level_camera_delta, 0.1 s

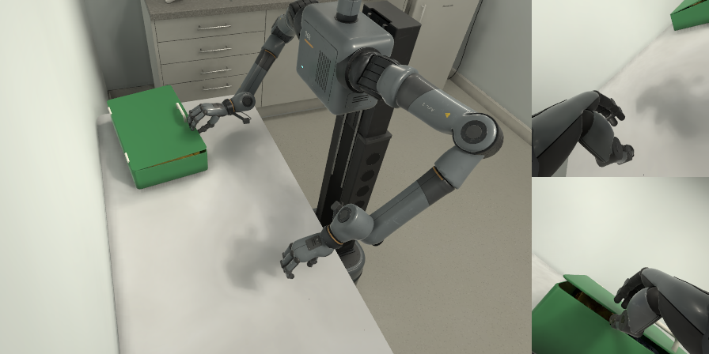R -219 982 1250, -64 70 -32, -63 -72 -30, 20, tips 17 28 124, 25 65 124, 6 65 124, -14 66 121. L 143 971 640, -5 100 -1, 98 5 22, 46, tips 16 -16 123, 26 -78 125, 6 -78 124, -15 -78 121. Base. Camera 1106, 4 70 71, 100 -5 0

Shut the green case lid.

R505501503500500500498t500502499i500500500m500500500r500500500 L500500500500500500501t500500500i500500500m500500500r500501500 B500500500
